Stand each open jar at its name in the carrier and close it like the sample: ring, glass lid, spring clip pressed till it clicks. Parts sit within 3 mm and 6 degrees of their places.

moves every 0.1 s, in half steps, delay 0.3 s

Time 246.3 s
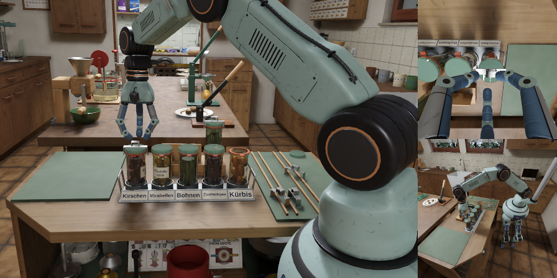C518 R454578483501600491409504542035t500474647i522513646m478513646e505487423

R620498507503522497500
R621504509501522496500
R620508513501522496500
R618514519503522499500
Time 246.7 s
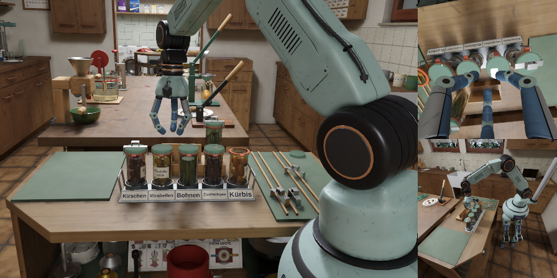C518 R479574484500600493417504556035t500474647i522513646m478513646e518474419

R618518525503522499500
R613522528503522497500
R614526532503522497500
R611530535503522499500
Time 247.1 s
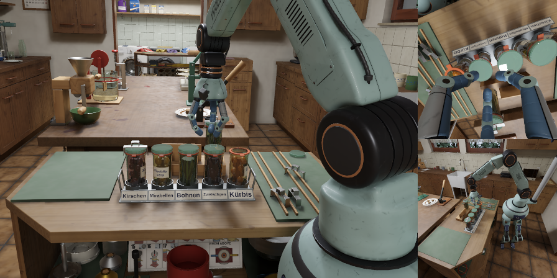C518 R505576486499600495428503569035t500474647i522513646m478513646e529468419

R609534539503522499500
R608536543503522497500
R605538544503520497500
R605542546503520499500
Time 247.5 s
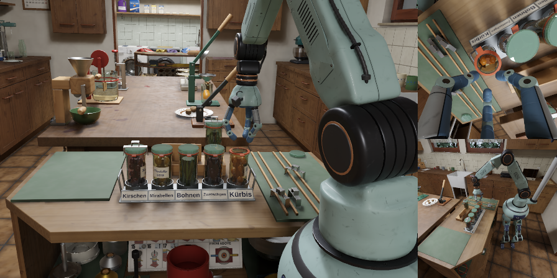C518 R529581493499600496440502580035t500474647i522513646m478513646e538468424

R603542545503522499500
R599540544503520499500
R593536542503518499500
R569528532503514499500
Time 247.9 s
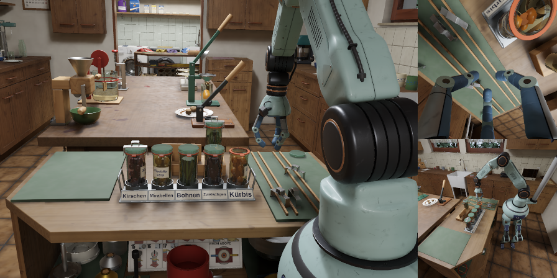C518 R552589502499600498453502588035t500474647i522513646m478513646e549474434

R540518520503510499500
R518508510
R505502504
hold
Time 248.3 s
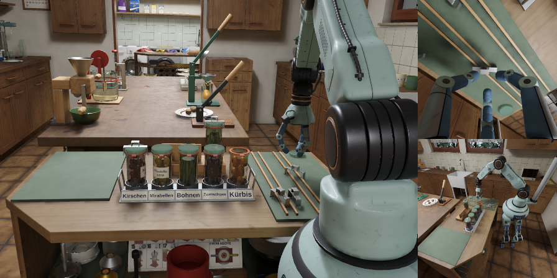C518 R571597511499600499465501594035t500474647i522513646m478513646e559482443

hold
hold
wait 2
R501510498
R499522496
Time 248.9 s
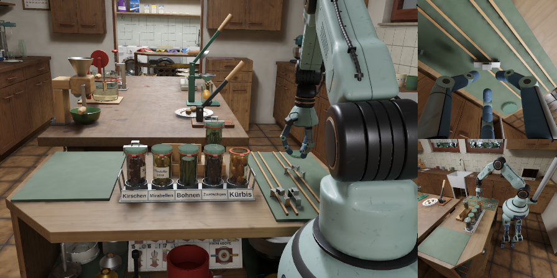C518 R573598512500600500467500594035t500474647i522513646m478513646e561483444

R499536496
R499546497
R501540498
R500526500
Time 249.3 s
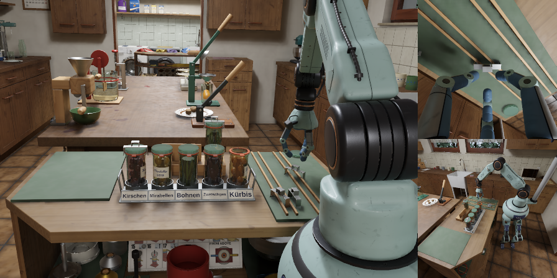C518 R573601512500600500467500594035t500474647i522513646m478513646e561484445

R500512500
R500504500
R500500500
Rt500505500i496498500m504497500
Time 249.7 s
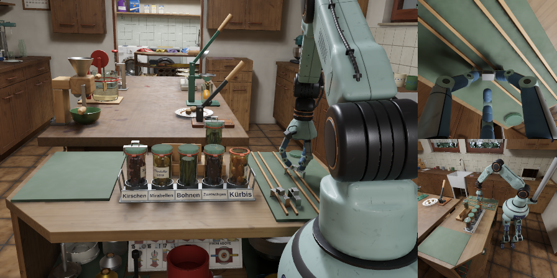C518 R573609511500600499467500594035t500474647i522513646m478513646e561487448

hold
R500500500501500498500t500505500m504498500
Rt500505500i496498500m504498500
Rt500505500m504498500
Rt500500499i501500500m504497500
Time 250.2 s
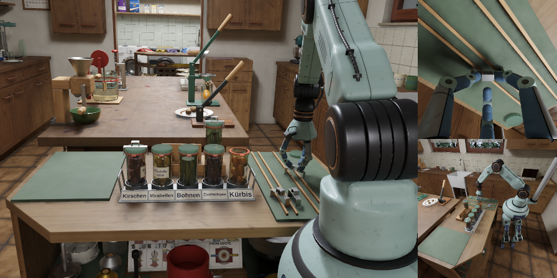C518 R573609511500600500467500594028t500478647i519511646m481511647e561488448

Rt500499499m504497500
Rm504497500
Rm505498500
Rm505498500
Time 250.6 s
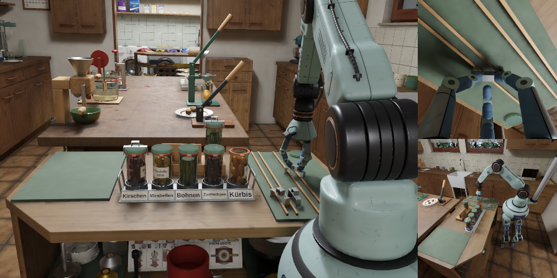C518 R573609511500600500467500594023t500480647i519512647m485508647e560488448

Rm505498500
Rm505497500
Rm505497500
Rt500502499i498499499m502498498
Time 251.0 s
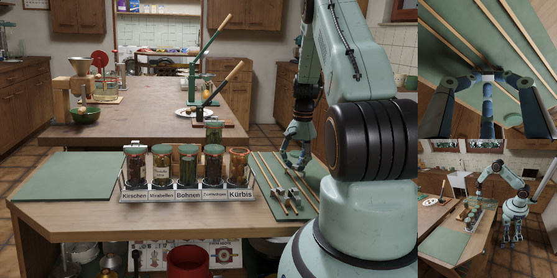C518 R573609511500600500467500594020t500480646i519511647m490506647e561488448

Rt500505498i493496497m505497496
Rt500508497i489494496m508495494
Ri491494496
hold
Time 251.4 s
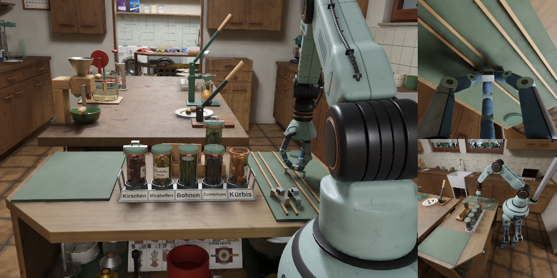C518 R573609511500600500467500594015t500480646i519511646m495503646e561488448

hold
R500484500m506497497
R496466499
R482442492500496500500
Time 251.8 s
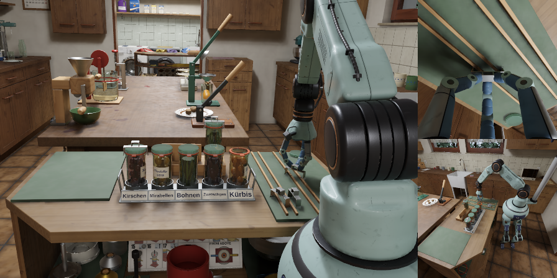C518 R573609511500600500467500594012t500482646i517511646m497502645e560488448

R462424481500490500500
R436420470500486500500
R414428460500480500500
R403436457497478501500
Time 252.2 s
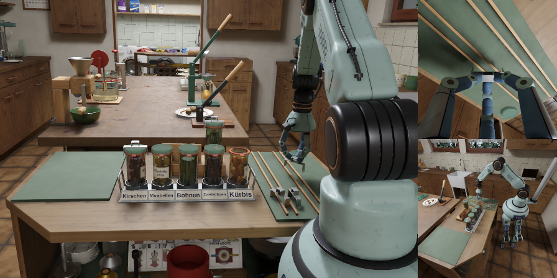C518 R571599510500600500465500594012t500482646i517511646m497502645e559483445

R400440453497476501500
R397444455500476500500
R392446457500476500500
R390454463497476501500
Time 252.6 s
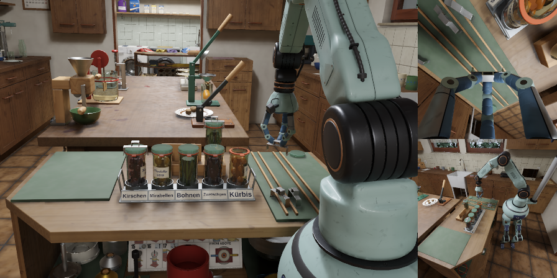C518 R552584502500600500452500588012t500482646i517511646m497502645e550472432

R386460468497474501500i493493496
R382466475497474501500
R378472480499474502500
R378482486499474502500
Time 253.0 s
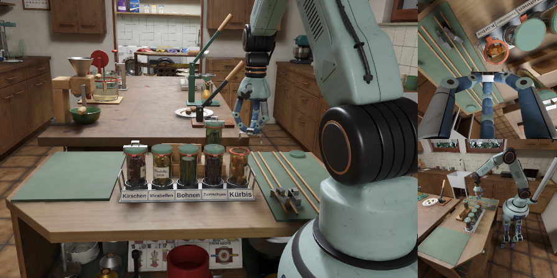C518 R529573493501600501437500577012t500482646i517511646m497502645e540465420

R377488494499474502500
R376496498499474502500
R375502502499474502500
R380508504499474502500
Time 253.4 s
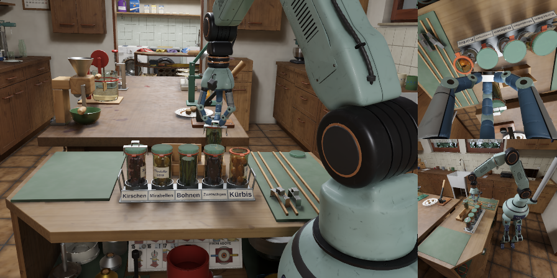C518 R503568489501600501423500563012t500482646i517510646m497502645e530465416

R389516503499476502500
R423522502499484502500
R455524502501490503500
R482514502t500507497m504497497
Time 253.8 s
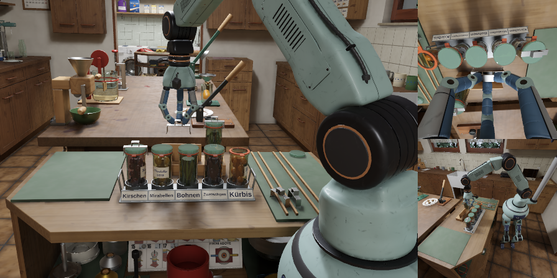C518 R477568490501600500412500547012t500482646i517510646m497502645e519473419

hold
hold
hold
hold
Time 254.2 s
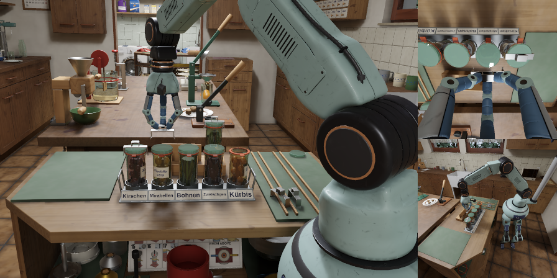C518 R468572490500600500409500541012t500482646i517510646m497502645e513479421

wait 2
R501506485497502497500
R501512473494502494500
R501520471494502494500
R501524477496504494500
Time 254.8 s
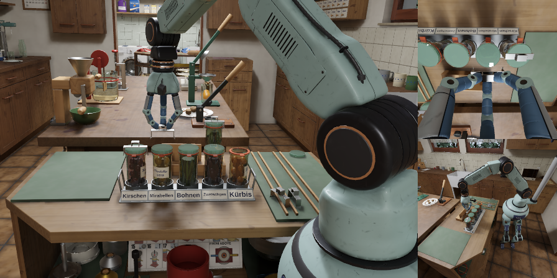C518 R468572490500600500409500542012t500482646i517510646m497502645e513479421

R500528487
R499526496
R501524498
R500520500
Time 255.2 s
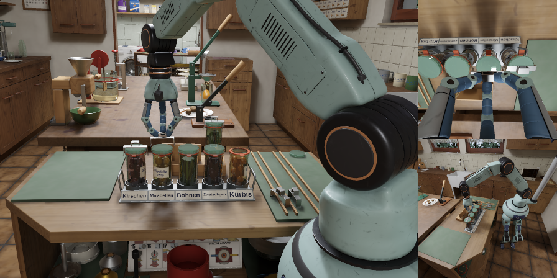C518 R469577484504600496410505544012t500482646i517510646m497502645e512479420

R500514500
hold
hold
hold
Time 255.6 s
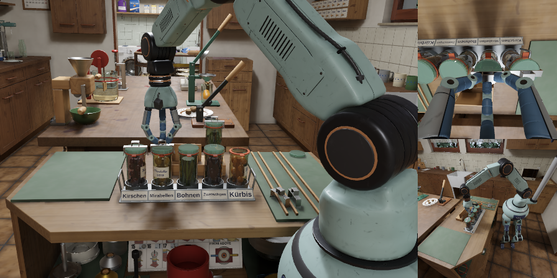C518 R469582484504600496410505544012t500482646i517510646m497501645e511481421

R500506500
R499512502501500503500
R500516500
R500522500
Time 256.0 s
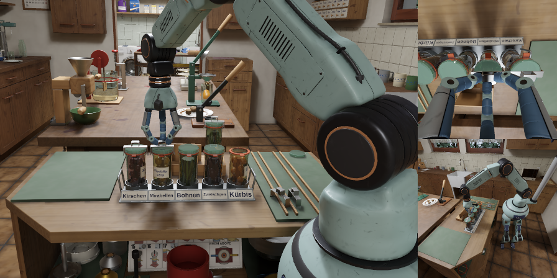C518 R469582484504600496410505544012t500482646i517510646m497501645e510481421

R500528500
R499534502t500506498i492495497m506497496
hold
R497532501
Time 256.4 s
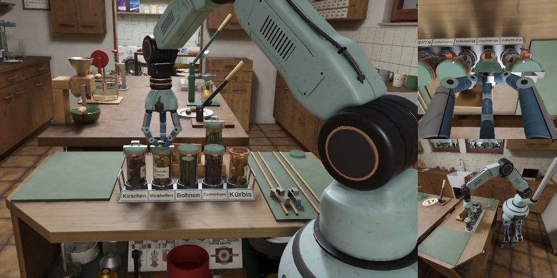C518 R469583484503600497410504544011t500482645i517511644m497501644e510481422

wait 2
R497522501
R497514501
R497504501
R497496501t500504499i494496499m504498498
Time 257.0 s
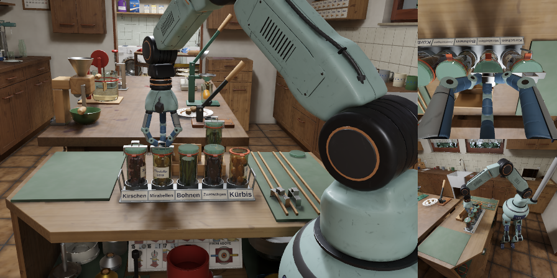C518 R469584484503600497410504543011t500483644i517511644m497502644e510482422

R497496501500500500500t500502499i498499499m502499499
Rt500499499i501501499m499501500
Rt500497499i503501499m497502500
Rt500496500i504502500m496503500
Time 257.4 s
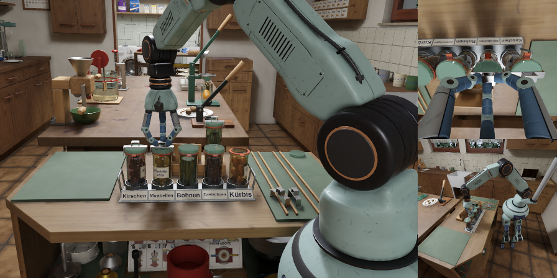C518 R469583484503600496410505544011t500482645i517511645m497501644e510481422

Rt500497500i503502500
Ri499500500m498501500
Rt500500501i498498500m488507501
Rt500500501i500499501m487507501
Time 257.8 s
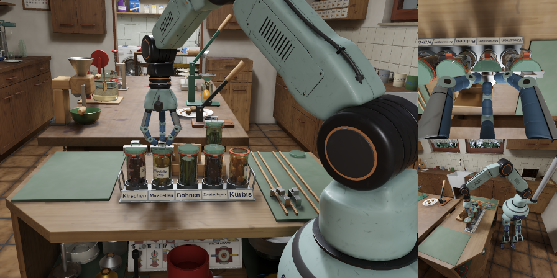C518 R468583484503600496410505543018t500478645i519512644m495503645e510481422

Rt500499501i501500502m488507502
Ri502500501
Ri501500501
Rt500499500
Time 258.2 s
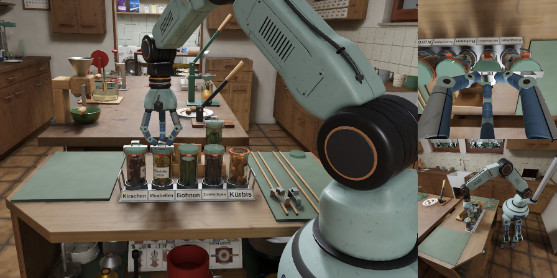C518 R468583484503600496410505543026t500477646i519512645m485509645e510481422

R500498500
R503486499500502500500
R513472494501506498500t500499500i501501500m499501500
R542464481501520498500
